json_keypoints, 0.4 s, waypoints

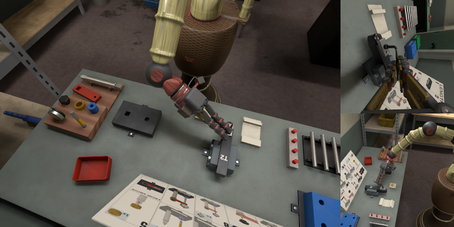R 662 311 114, 7 87 -49, 11 48 87, 5. Base. Camera 952 272 630, -45 -25 -86, -46 89 -1
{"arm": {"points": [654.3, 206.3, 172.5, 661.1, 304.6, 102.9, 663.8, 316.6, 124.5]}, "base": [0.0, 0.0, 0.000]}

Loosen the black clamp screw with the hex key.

{"arm": {"points": [678.6, 216.3, 172.9, 667.9, 315.8, 106.0, 667.9, 325.6, 123.4]}, "base": [0.0, -0.1, 0.000]}
